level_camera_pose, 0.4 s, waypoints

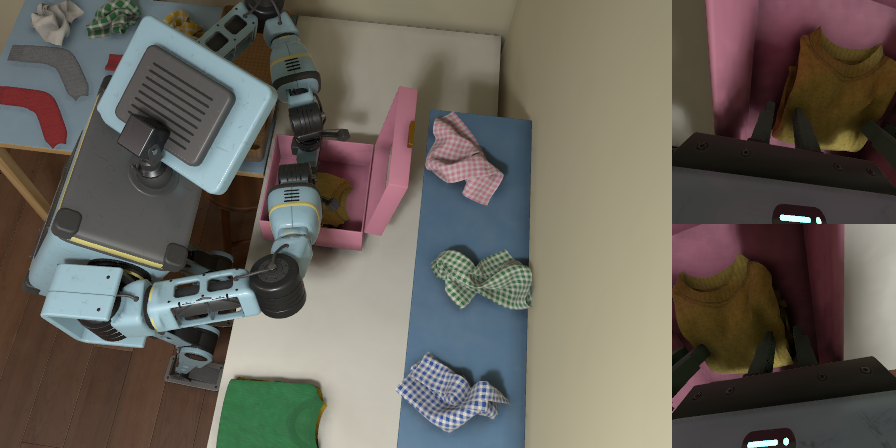R -88 1570 786, 6 100 3, -13 4 -99, 26. L -69 1571 928, 6 100 -4, -15 -3 -99, 26. Base. Camera 2399, -1 90 44, 100 1 0
R478892446506600503487504401026 L483893482506600496485497401026 B500500500

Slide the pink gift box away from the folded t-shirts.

R476866442503600502487503401026 L482866485503600498485498401026
